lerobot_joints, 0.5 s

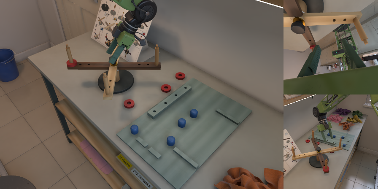R joints 1 41 91 6 83 8, 782 7 213, -57 12 -81, -20 -98 0, 59. Torso joints 666. Base. Camera 562 -791 773, 30 66 -69, 90 -43 -2
{"j1.pos": 1.5, "j2.pos": 41.1, "j3.pos": 91.3, "j4.pos": 6.1, "j5.pos": 82.6, "j6.pos": 7.5, "grip.pos": 57, "t1.pos": 666.2, "forward.pos": 0.0, "left.pos": 0.0, "turn_left.pos": 0.0}

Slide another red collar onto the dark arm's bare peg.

{"j1.pos": 9.4, "j2.pos": 46.3, "j3.pos": 80.3, "j4.pos": 10.1, "j5.pos": 87.3, "j6.pos": 13.7, "grip.pos": 57, "t1.pos": 666.0, "forward.pos": 0.0, "left.pos": 0.1, "turn_left.pos": 0.0}
